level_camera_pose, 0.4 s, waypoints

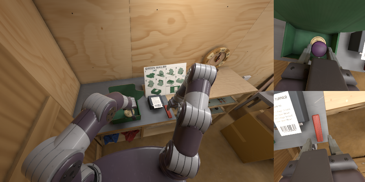R 285 730 462, -2 99 13, 99 0 17, 56. L -62 696 450, -9 89 45, 98 0 19, 54. Base. Camera 1726, 0 75 67, 100 0 0
R571682365498599513599500517056 L485674363491589545598500519054 B500500500

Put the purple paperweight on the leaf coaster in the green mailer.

L484680367491589545598500519048
